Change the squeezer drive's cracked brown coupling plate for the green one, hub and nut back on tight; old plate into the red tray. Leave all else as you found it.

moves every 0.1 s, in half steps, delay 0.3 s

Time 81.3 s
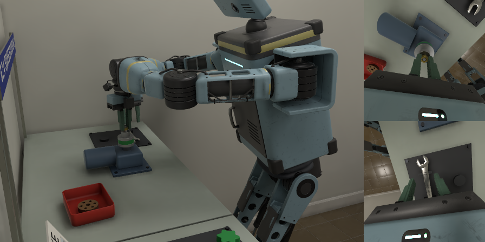C518 R448624616511595472407500463049e501575681 L452610554500600500584500554016e502559495

L500502500500604500500
L500502500500604500500
L500502500500602500500
L500502500500604500500
L500502500500604500500
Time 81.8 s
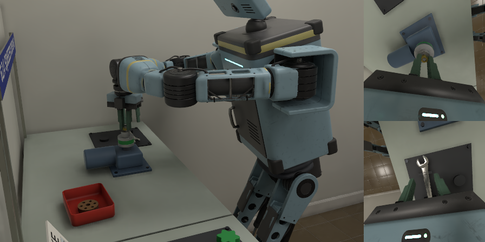C518 R448624616511595472407500463049e501575681 L452610554500600500592500461016e502558495

L500502500500602500500
L500502500500602500500
L500502500500604500500
L500502500500598500500
L500502500500560500500
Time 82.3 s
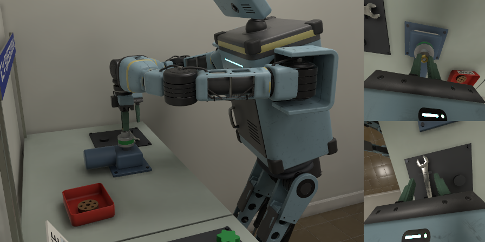C518 R448624616511595472407500463049e501575681 L452610554500600500522500402016e501557495

L500502500500524500500
hold
hold
L500502500500498500510
hold
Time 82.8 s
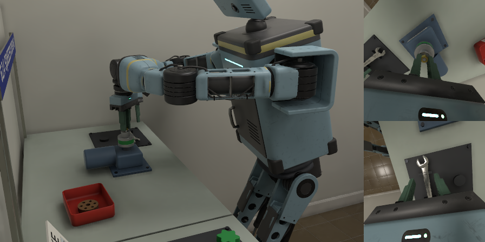C518 R448624616511595472407500463049e501575681 L452611554500600500457500410016e501556495

hold
hold
L499498502500492500500
L499498502501456498500
L500500500501414498500
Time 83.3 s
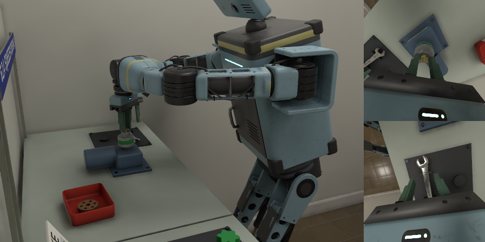C518 R448624616511595472407500463049e501575681 L452611554500600500458500409026e501556495

L501502498500394500500
L500500500500392500500
L500500500500392500500
L500500500500390500500
L500500500500390500500
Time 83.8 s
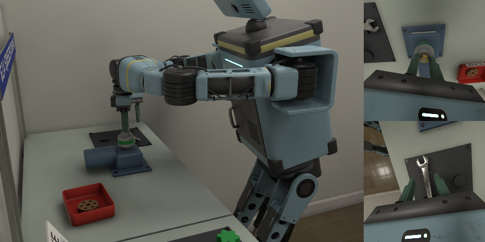C518 R448624616511595472407500463049e501575681 L452611554500600500518500402026e501557495

L500500500500392500500e500510500
L500502500500392500500
L500502500500392500500
L500498500500390500500
L500500500500390500500
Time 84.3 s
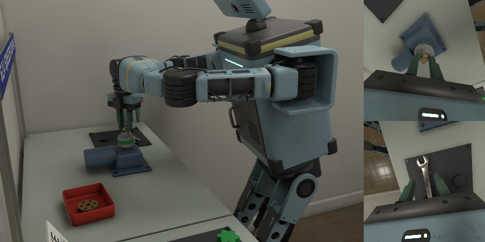C518 R448624616511595472407500463049e501575681 L452611554500600500593500463026e501558495

L500500500500390500500
L500500500500392500500
L500500500500390500500
L500500500500390500500
L502500501500392500500
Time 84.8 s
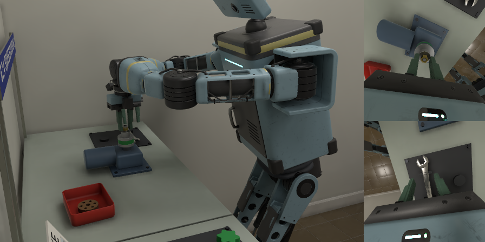C518 R448624616511595472407500463049e501575681 L452611554500600500581500559026e502559495

L502500501500392500500
L500500500500392500500
L498500499500392500500
L500500500500390500500
L500500500500390500500
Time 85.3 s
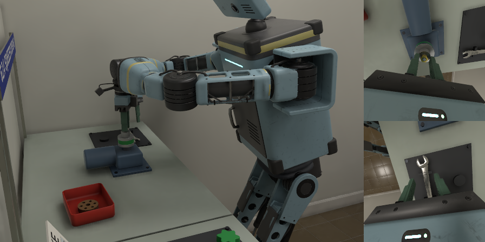C518 R448624616511595472407500463049e501575681 L452611554500600500494500600026e502560495

L500500500501392498500e501514505
L500502500501392498500
L500502500500392500500
L500500500498398499500
L500500500500436500500
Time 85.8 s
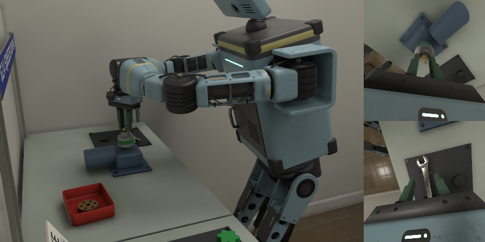C518 R448624616511595472407500463049e501575681 L452610555500600501412500548026e502562496

L500500500500476500500
L500500500500496500500
hold
L500500500500500500486
hold
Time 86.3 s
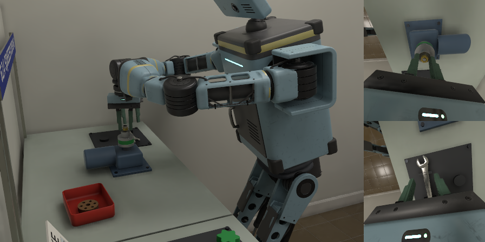C518 R448624616511595472407500463049e501575681 L452611554500600500400500491026e502564496

hold
hold
L500500500500508500500
L500500500500546500495
L500500500500586500500
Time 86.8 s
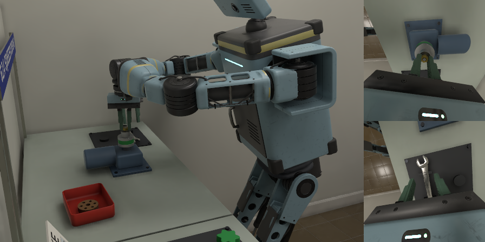C518 R448624616511595472407500463049e501575681 L452611555500600500400500491017e502564496

L500500500500604500500
L500500500500608500500
L500500500500608500500
L500500500500608500500
L500500500500610500500
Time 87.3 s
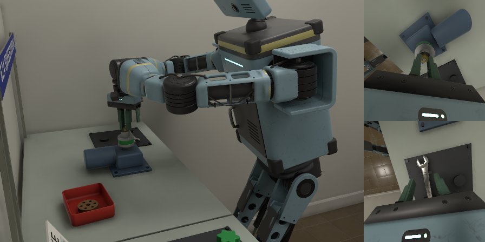C518 R448624616511595472407500463049e501575681 L452611555500600500414500551016e502562496

L500500500500610500500
L500500500500610500500
L500500500500610500500
L500500500500610500500
L499500502500608500500
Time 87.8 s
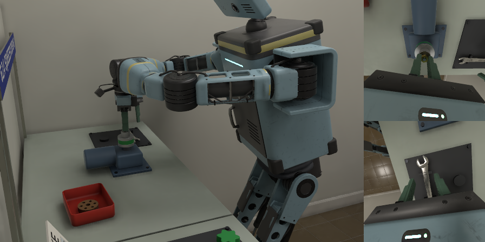C518 R448624616511595472407500463049e501575681 L452611554500600500496500600016e502560496

L499500502500608500500
L499500502502610501500
L499500502500610500500
L499500502500608500500
L499500502500610500500
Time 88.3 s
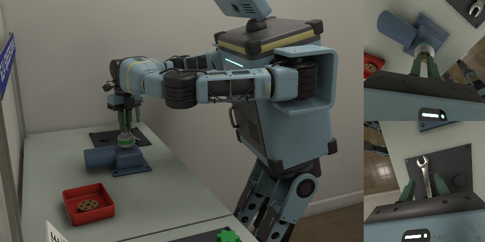C518 R448624616511595472407500463049e501575681 L452611554500600500583500556016e502559495

L499500502500610500500
L501500503501608498500
L501500503501608498500
L501500503500610500500
L502500501500610500500
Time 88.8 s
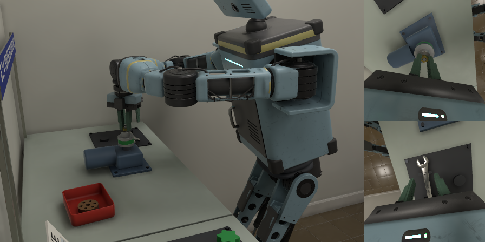C518 R448624616511595472407500463049e501575681 L452611554500600500592500460016e502558495

L502500501500608500500
L502500501500608500500
L502500501501610498500
L502500501501602498500
L502500501500566500500
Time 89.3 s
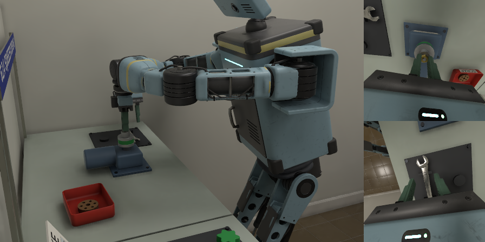C518 R448624616511595472407500463049e501575681 L452611554500600500516500401016e502557495

hold
hold
hold
L502500501500500500510
hold
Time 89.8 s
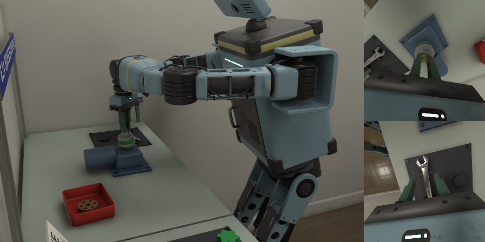C518 R448624616511595472407500463049e501575681 L452611554500600500458500409016e502556495

hold
hold
L498502499500474500500
L498500499500432500500
L500500500500402500500
L500500500500394500500
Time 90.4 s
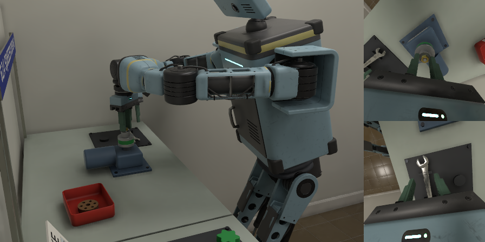C518 R448624616511595472407500463049e501575681 L452611555500600500458500409026e502556495

L500500500500392500500
L500500500500390500500
L500500500500390500500e501510498
L500500500500390500500
L500500500500390500500
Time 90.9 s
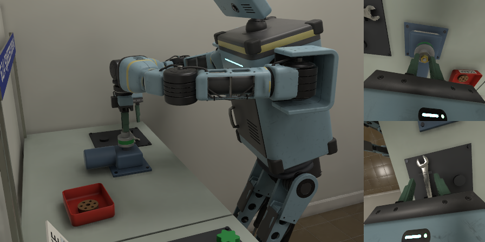C518 R448624616511595472407500463049e501575681 L452611555500600500537500407026e502557495

L500498500500390500500
L500500500500390500500
L500500500500392500500
L500500500500392500500
L501500498500392500500
